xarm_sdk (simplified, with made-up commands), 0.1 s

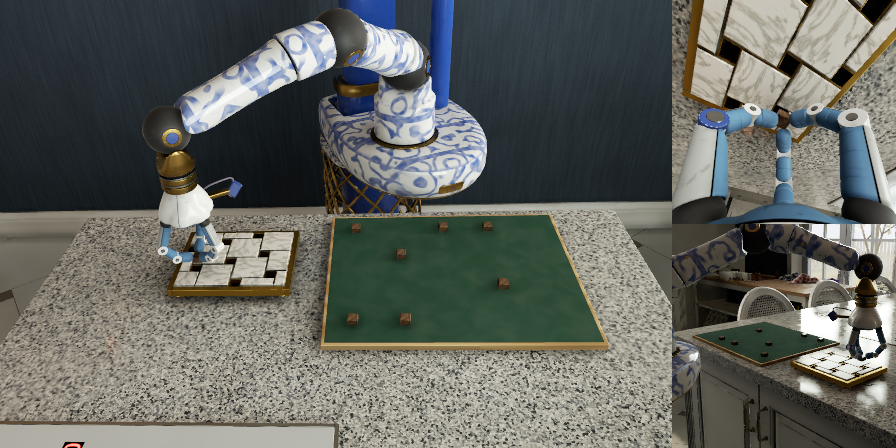R 330 -530 51, 0 1 -100, 93 -37 0, 15, tips 0 -16 132, 14 8 132, -13 7 132. Base. Camera 1227 -547 694, -79 25 -56, 33 94 -5
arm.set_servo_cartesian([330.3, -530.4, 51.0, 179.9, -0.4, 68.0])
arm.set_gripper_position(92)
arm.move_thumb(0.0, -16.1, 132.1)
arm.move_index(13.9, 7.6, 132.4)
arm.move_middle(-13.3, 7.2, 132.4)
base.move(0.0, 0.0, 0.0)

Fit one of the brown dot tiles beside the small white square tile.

arm.set_servo_cartesian([325.9, -538.0, 40.9, 179.6, -0.1, 68.0])
arm.set_gripper_position(1)
arm.move_thumb(0.0, -12.2, 129.9)
arm.move_index(6.9, 4.5, 128.3)
arm.move_middle(-6.4, 4.1, 128.0)
base.move(0.2, -0.2, 0.0)
